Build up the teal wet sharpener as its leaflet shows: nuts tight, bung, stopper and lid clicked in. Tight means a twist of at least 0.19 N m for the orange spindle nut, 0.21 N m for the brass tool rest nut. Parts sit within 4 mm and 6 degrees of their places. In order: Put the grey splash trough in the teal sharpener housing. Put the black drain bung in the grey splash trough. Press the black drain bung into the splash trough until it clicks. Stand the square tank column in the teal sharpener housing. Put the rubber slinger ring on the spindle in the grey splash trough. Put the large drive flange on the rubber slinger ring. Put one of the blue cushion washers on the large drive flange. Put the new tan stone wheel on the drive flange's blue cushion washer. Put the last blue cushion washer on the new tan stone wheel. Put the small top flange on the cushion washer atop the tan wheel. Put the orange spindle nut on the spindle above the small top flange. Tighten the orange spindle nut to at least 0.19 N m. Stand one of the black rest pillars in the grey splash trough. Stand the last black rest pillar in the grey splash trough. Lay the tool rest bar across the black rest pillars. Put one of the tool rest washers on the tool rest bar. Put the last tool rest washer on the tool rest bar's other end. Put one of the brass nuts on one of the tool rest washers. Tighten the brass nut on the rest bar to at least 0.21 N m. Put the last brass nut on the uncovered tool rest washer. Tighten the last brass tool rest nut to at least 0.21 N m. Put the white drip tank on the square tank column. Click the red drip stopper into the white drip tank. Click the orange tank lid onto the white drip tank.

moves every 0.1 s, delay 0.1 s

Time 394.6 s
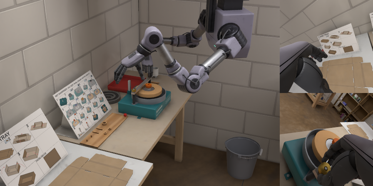C525 R512755858500600500511500401026t515525624i522565625m505566625r489540566l473538560e586702885 L487671643500600500599500513096t515512623i526395624m505394625r484394622l460398603e557686663

Rt502525492i499489496m500490496r500500497l500500497
Rt503531488i499486495m500486494
R500500499500507500500t503532487i499485495m500486494r500500497
R500500499500528500500i499485495r500500497l500500498
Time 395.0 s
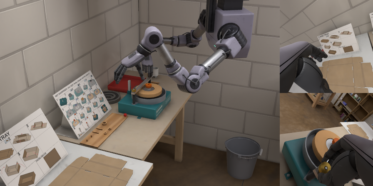C525 R512755859500600500501500400021t515528624i522564625m505564624r489540563l473538557e587701886 L487671643500600500599500513096t515512623i526395624m505394625r484394622l460398603e557686663

R500500499501546500500i499484494m500486494l500500498
R499500499500550500500t503527490i499486495m500488495r500500497l500500498
R499501499500548501500t504524492i499487496m500488496r500500497l500500498
R499501499500546501500t504522493i499488497m500489497l500501498
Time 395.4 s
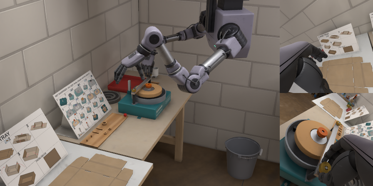C525 R512756858501600501442501418021t514528624i522564625m505565624r489540559l473538554e599686897 L487671642500600500599500513096t515512623i526395624m505394625r484394622l460398603e557685663

R499500498500545501500t504521494i499489497m500490497r500501497l500501498
R499500498500546501500t503519494i499490497m500492497l500501498
R499501498500551501500t502518495i499492498m500493497l500501498
R499501499500554501500t503515496i500494498m500494498r500501499
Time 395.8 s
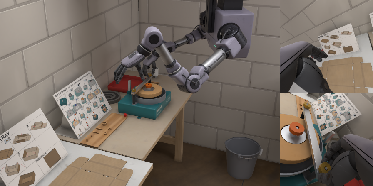C525 R511755858501600500404501473022t514527624i522563625m505564625r488541557l473539552e611696891 L487671643500600500599500513096t515512623i526395624m505394625r484394622l460398603e557686663

R498500500501557501500r500502499l500501499
R498501500501557500500
R498501500501557500500t503517495i499493498
R499500500501557499500t503519495i499492498m500493497
